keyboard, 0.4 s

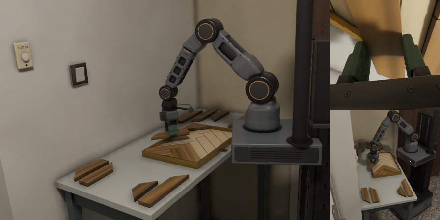R -8 529 1532, 0 100 1, 29 1 -96, 48. Base. Camera 602, -2 27 96, 100 7 0

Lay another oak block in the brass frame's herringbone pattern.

> d2 f11 s39 e6 x10
